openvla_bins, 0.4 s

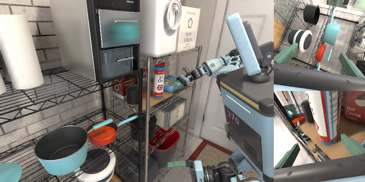R 281 -43 1195, -91 42 1, -18 -41 90, 110. L 155 359 644, -94 17 30, -27 -90 -34, 110. Camera 663, 0 -91 -41

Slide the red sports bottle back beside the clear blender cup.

done
